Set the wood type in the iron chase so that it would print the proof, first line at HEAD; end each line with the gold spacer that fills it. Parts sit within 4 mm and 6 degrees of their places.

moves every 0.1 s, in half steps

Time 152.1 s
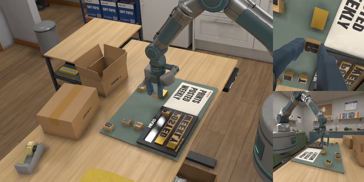C538 R505732525500600501586501450035e557595489

R521500409
R523500409
R521502411
R518506427
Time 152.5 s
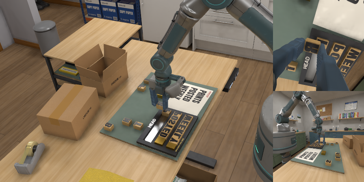C538 R509732506500600501586501449035e556589479

R513510447
R508508472
hold
hold
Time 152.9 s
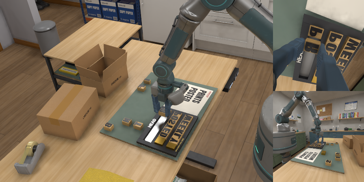C538 R510734499500600500586500450035e555589476

hold
hold
R502508498
R502520498
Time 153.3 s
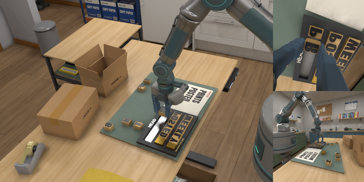C538 R511735499500600500586500450035e555589476

R500524498
R500518498
R502510502
R504504504
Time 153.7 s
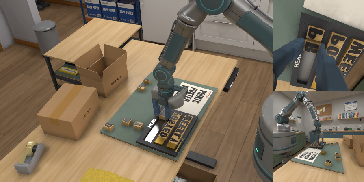C538 R510739499500600500586500450035e553592477

R504500504
hold
hold
R502496498500500500510
R502496498500500500505
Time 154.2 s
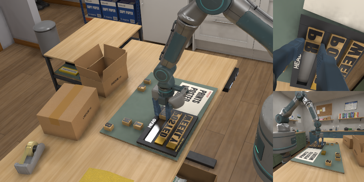C538 R511740500500600500586500450035e553593478

hold
hold
hold
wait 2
R502496498
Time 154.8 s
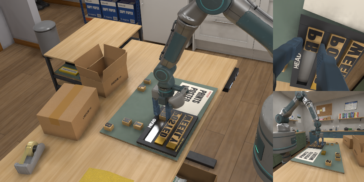C538 R511740500500600500586500450040e553592478

R502492498
R504476498
R504462502
R497466524
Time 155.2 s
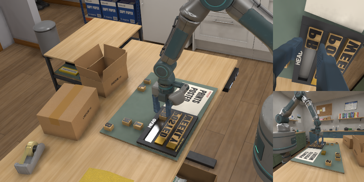C538 R511735500500600500586500450040e555589477

R489480551
R480488577
R475488595
R473492604
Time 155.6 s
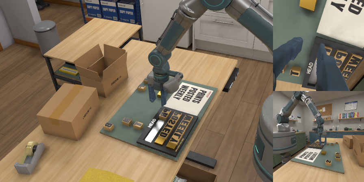C538 R507732515500600499586500450040e556592484

R473496604
R473498604
R473496604
R473496602
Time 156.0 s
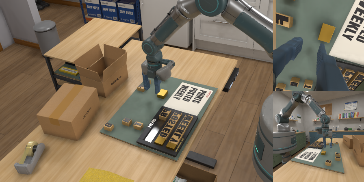C538 R501732541500600499586499450040e556602495

R473496602
R473498602
R473502600
R478508581
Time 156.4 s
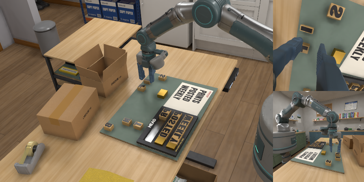C538 R495733562500600499586499449040e555618505

R485510557
R494506528
hold
R500496498
